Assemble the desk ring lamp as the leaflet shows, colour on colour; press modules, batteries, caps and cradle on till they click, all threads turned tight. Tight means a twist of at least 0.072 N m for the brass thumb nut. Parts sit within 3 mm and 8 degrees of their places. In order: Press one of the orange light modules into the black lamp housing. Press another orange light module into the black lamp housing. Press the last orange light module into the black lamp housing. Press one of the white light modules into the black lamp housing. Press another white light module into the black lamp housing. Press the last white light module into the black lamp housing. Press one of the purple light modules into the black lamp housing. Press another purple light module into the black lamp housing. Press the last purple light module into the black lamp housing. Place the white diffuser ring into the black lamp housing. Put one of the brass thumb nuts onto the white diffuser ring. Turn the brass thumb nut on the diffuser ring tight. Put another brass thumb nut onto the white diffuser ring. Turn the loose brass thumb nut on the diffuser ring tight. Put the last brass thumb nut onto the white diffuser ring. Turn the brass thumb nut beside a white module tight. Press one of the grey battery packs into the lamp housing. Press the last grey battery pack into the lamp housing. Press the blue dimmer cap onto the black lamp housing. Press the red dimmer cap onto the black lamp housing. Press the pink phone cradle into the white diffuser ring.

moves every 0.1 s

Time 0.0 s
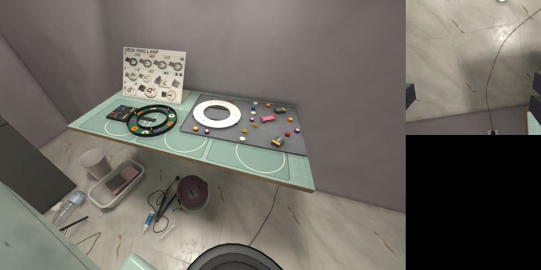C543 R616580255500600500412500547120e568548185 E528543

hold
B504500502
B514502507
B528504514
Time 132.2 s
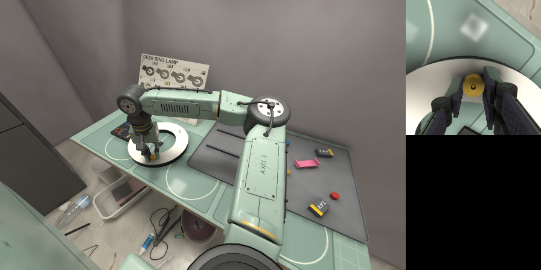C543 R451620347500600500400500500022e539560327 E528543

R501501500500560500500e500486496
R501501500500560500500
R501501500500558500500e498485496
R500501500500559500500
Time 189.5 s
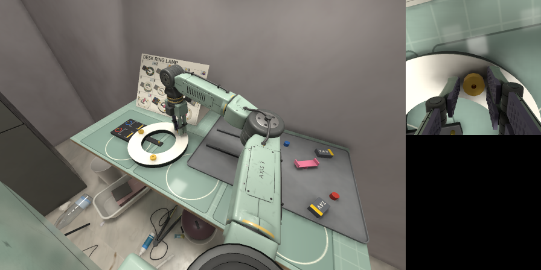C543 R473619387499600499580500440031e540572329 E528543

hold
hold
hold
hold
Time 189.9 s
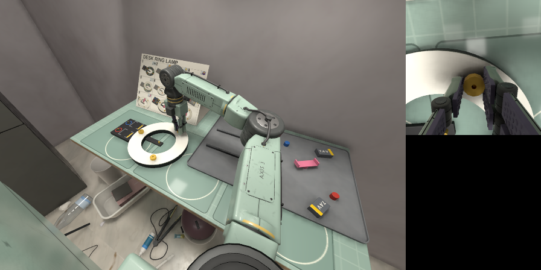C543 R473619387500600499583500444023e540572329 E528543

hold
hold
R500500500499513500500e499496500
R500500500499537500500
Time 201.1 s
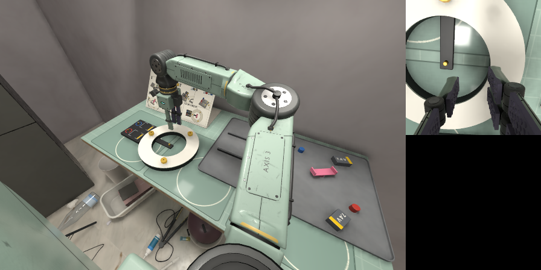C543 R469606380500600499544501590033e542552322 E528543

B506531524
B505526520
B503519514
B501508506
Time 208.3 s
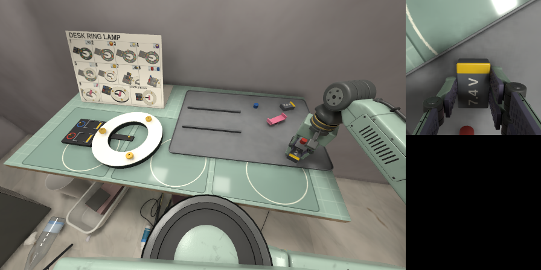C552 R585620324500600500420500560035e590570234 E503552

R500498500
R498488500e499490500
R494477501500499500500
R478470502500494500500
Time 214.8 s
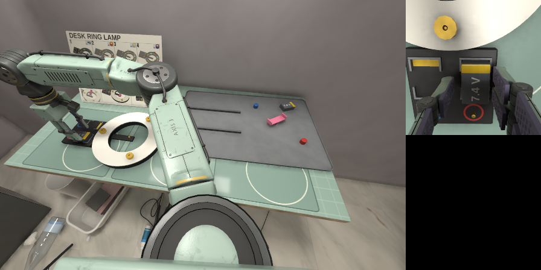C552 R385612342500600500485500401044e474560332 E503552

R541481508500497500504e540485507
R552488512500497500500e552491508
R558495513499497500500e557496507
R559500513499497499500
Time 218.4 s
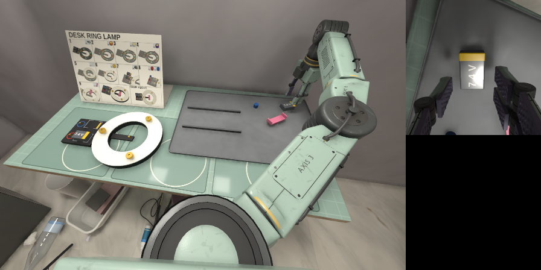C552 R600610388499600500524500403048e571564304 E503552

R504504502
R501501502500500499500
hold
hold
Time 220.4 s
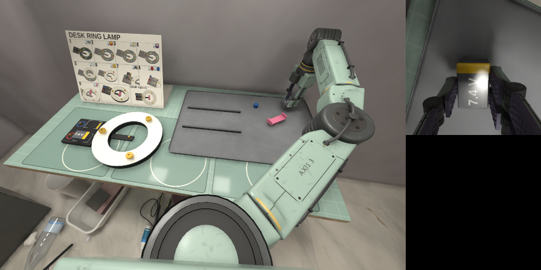C552 R598613389500600500524500403035e572567303 E503552

R462471495500502500500e508484486
R449482493500503500500e510491484
R441493492499503501500e507495487
R437499491499503501500
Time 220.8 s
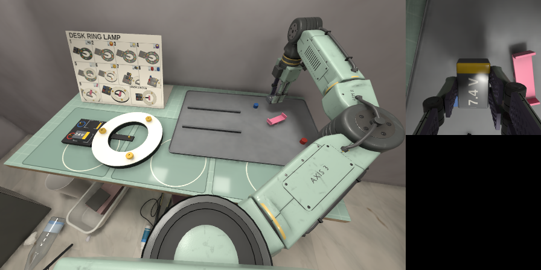C552 R576607386501600500520500402035e576562297 E503552

R438500491499503501500
R437500491500504501500e500499501
R438500491500504501500e497497505
R438500491499503501500e494499509
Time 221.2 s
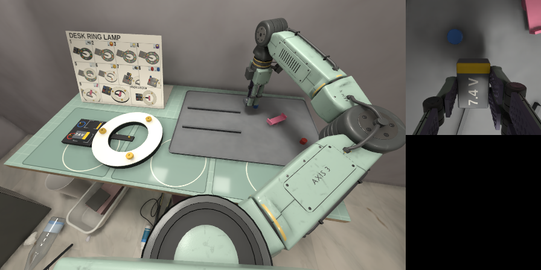C552 R549607382501600501515500401035e576562296 E503552

R437500491499503501500e492499511
R437500492500503501500e489498515
R436500492500503501500e487498517
R437500492500503501500e484495519
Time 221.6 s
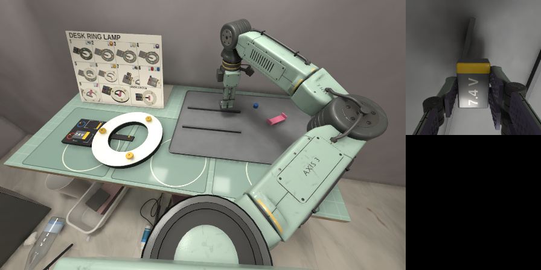C552 R522607378501600500510500401035e572561302 E503552

R438499491500504501500e481494521
R437499491499504501500e478496523
R438500492500503501500e475497525
R439500492500503501500e472496525
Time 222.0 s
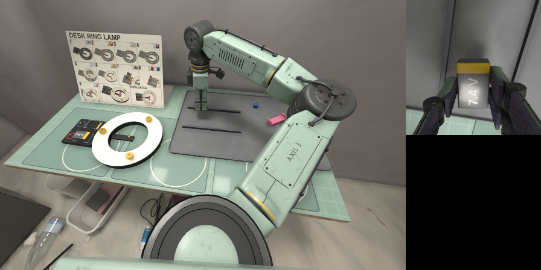C552 R495607374500600500505500400035e562559312 E503552

R438500491500503500500e469495525
R438500491500503500500e465495525
R438500491500503501500e463496524
R439499491500503501500e460496523
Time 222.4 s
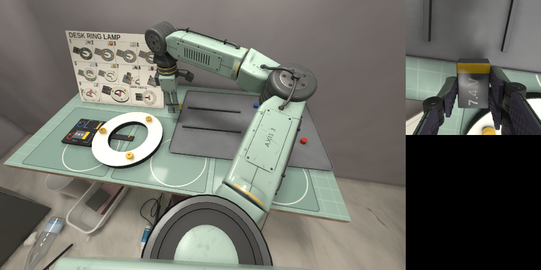C552 R468607370500600500500500400035e547556323 E503552

R438499491500503501500e457497522
R437499491500503500500e453496520
R439500492500503500500e452498517
R438500491501504501500e451498514
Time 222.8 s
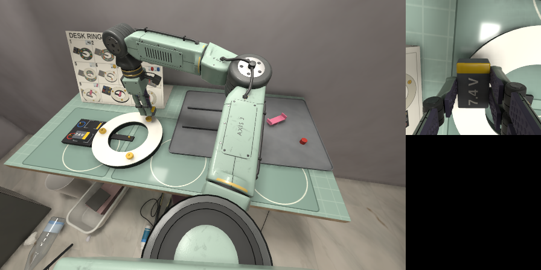C552 R441607366501600499495499400035e526555332 E503552

R440500491501504501500e451497510
R439499491500503500500e446500508
R438499492500503500500e443501505
R439500492501503501500e444501501
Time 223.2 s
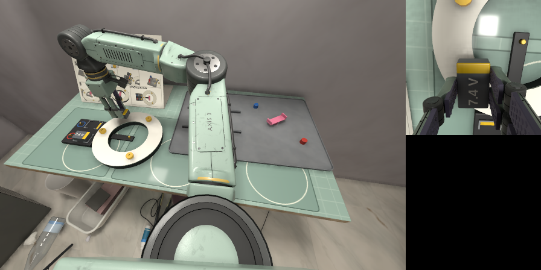C552 R414607363501600499490499401035e502555335 E503552

R440500492501503501500e444500496
R442500492501503501500
R447500493501503501500
R460500494
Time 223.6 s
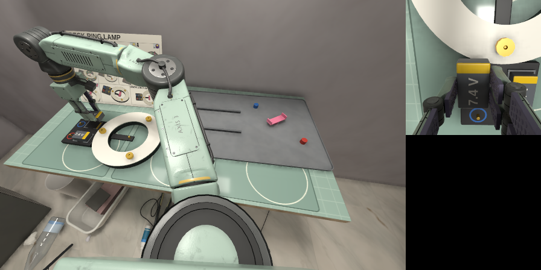C552 R390607359500600500486500401035e478556333 E503552

R474500497501501500500
R486500499
R494500500
hold
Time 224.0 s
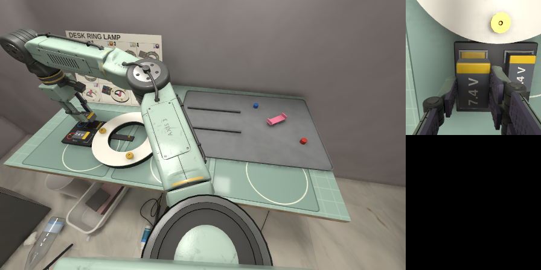C552 R385607358500600500485500401035e470557330 E503552

hold
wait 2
R500510500e502502501
R500520500e503505502
R500522501
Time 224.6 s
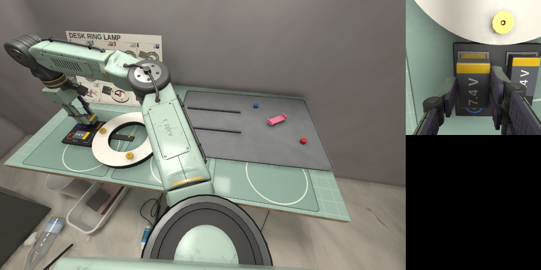C552 R385611358500600501485501401035e470558331 E503552

R500519501
R500515500
R500512499
R500514500499501501500
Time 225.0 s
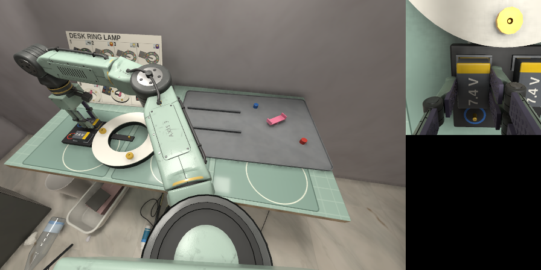C552 R384616359500600502485502401035e470561332 E503552

R500518500
R501519500
R501512500
R500505500
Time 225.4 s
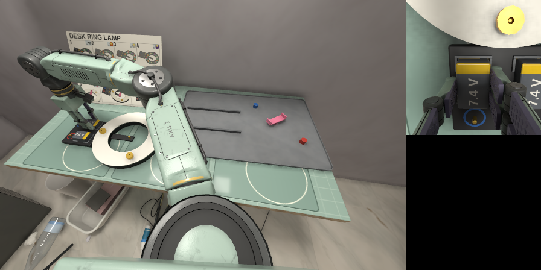C552 R384618359499600501484501401035e471562332 E503552

R500498500
R500496500
hold
hold
R500498500
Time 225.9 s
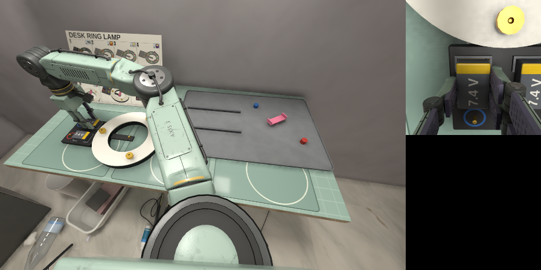C552 R385617358499600501484500401035e472562332 E503552

R500499500499500499510
R500500500499500499509
hold
R501501500500500500500
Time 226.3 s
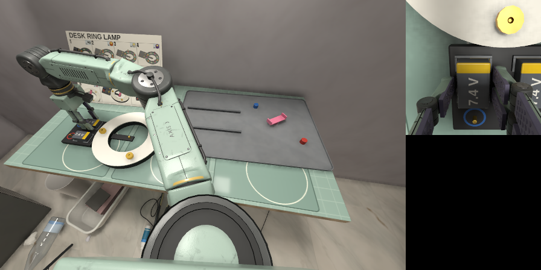C552 R385617358500600500484500401044e471562332 E503552

R501499500
R503489501e503491499
R508480502
R524476504
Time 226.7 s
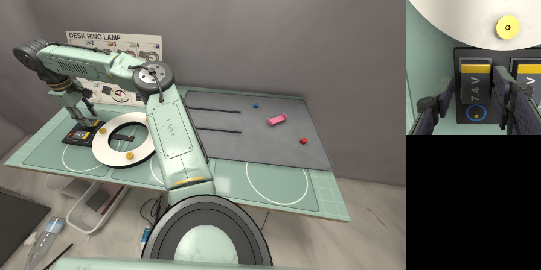C552 R388612359500600500485500401044e472559332 E503552

R540479507500500500490
R551488510e551491509
R558495510e556492507
R560499510e557496504
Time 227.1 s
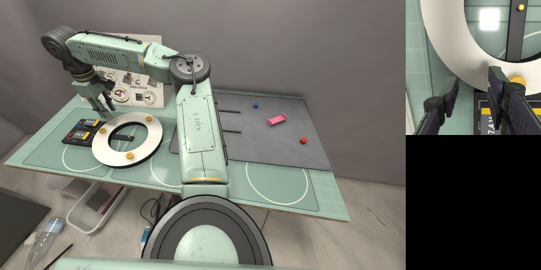C552 R410607363500600501484501401034e493555335 E503552

R559501510e554500501
R560501511e553498497
R559500511e551499494
R558500510e549501491
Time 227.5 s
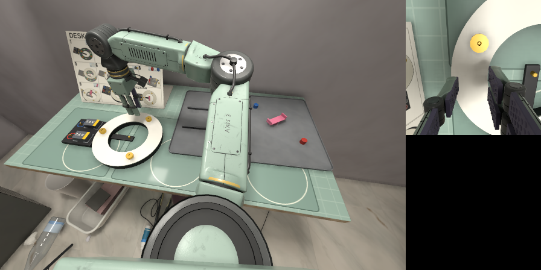C552 R436607368500600501484501401034e517554334 E503552

R558501510e546502489
R559501511e545502486
R559500511e543502484
R559500510e540503483
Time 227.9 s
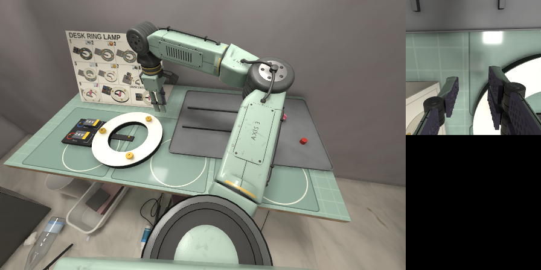C552 R461607372500600501484500401034e537555328 E503552

R558500510e538503481
R560500511e536504480
R560500511e533503479
R560500511e530503479
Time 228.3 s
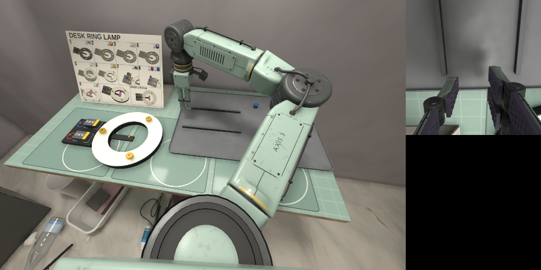C552 R487607377500600500485500401034e553557319 E503552

R559500511e527503479
R558500511e524503480
R558501511e521503481
R557500510e518504483
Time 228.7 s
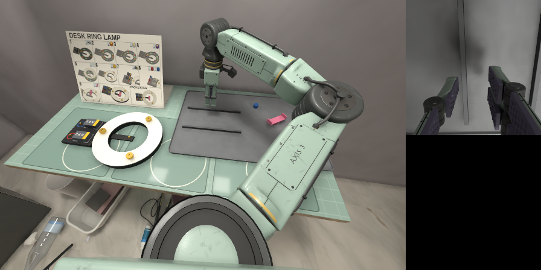C552 R512607382499600500485500401034e564558310 E503552

R558500510e516503484
R559500511e514503485
R559500511e511502487
R559500510e509502489
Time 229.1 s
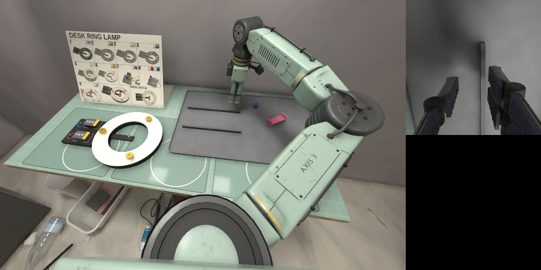C552 R538607386499600500485500401034e570560304 E503552

R559500510e506502494
R555503510e504503496
R549505509e502503498
R533508506
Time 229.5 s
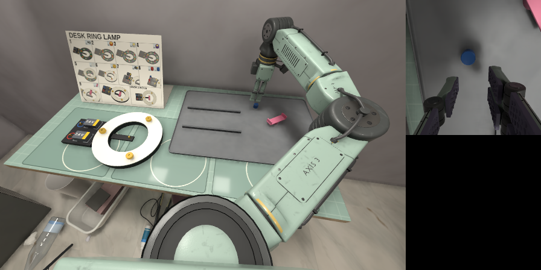C552 R560608390499600500484500401034e572561302 E503552

R518509504
R508507502
R504504501
hold
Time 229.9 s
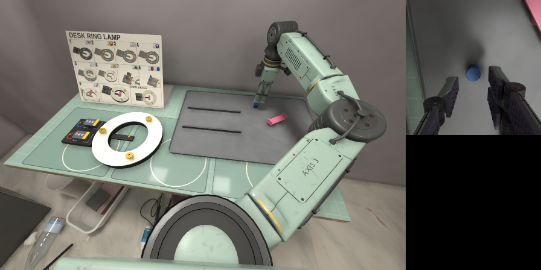C552 R564611391500600500484500401034e573563302 E503552

hold
hold
R499511500
R499521500
R500525500
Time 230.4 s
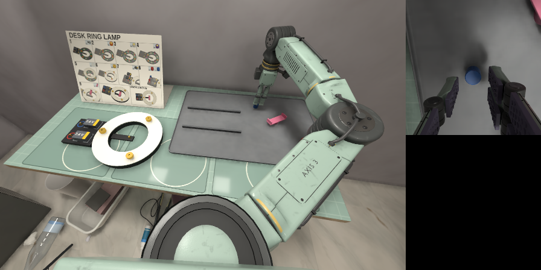C552 R564616391500600500485500401034e573565302 E503552

R500520500500500500476
R500512500
hold
hold
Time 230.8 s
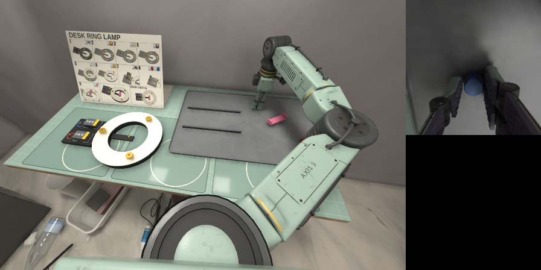C552 R564621391500600500485500401022e574569301 E503552

hold
hold
hold
hold
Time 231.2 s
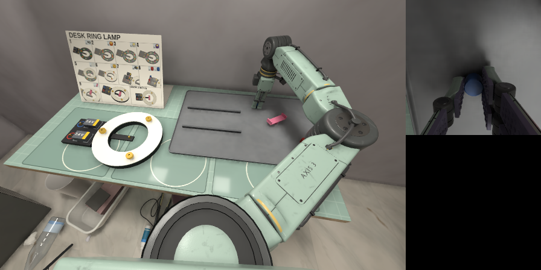C552 R564621391500600500485500401020e574569301 E503552

R499498500
R498489500e498490502
R495478499
R482470497
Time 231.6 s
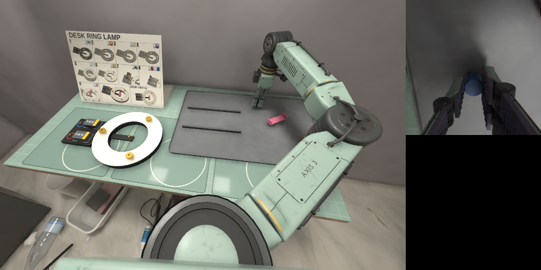C552 R563616391500600500484500401020e573565301 E503552

R466469495
R452478493e494485504
R444491491e494490505
R442499491499501500500e492496509
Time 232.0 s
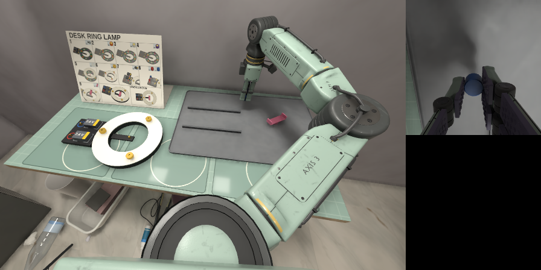C552 R544607388501600501485501401020e571560303 E503552

R441500491e490499512
R440500491e488500514
R440500491500500501500e486498515
R439501491e483497517
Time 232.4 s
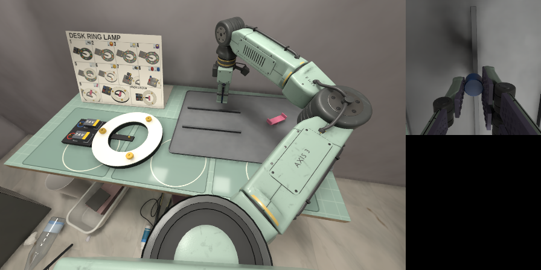C552 R518607384501600500484500401020e566559308 E503552

R441501490500501501500e481497518
R440500490e477498521
R441500491e474495521
R439500491e471496522
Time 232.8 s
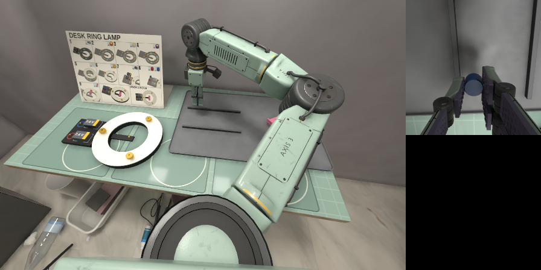C552 R492607380500600500483500402020e556557317 E503552

R440500490e468497522
R441500491e466497521
R440500491500501501500e462497521
R440500491e460498520
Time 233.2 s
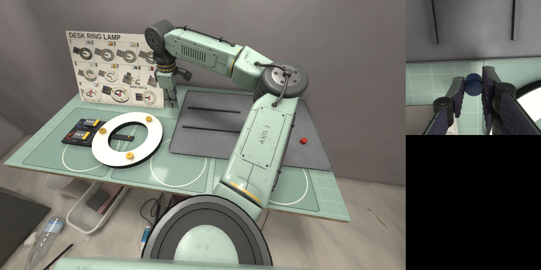C552 R467607376500600500482500402020e541556326 E503552

R440500490e458498518
R442500491e456499516
R441500490e453499514
R440500490500501500500e451499511
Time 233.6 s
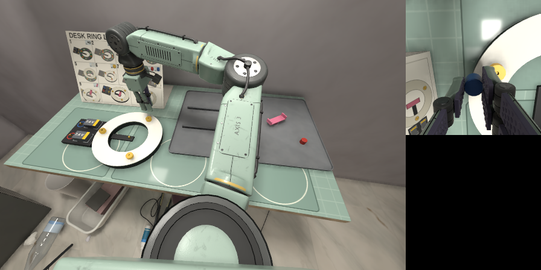C552 R441608371500600500482500402020e522555333 E503552

R441500491e450500508
R442500491e449501505
R442500491e448502502
R440500490e444503499
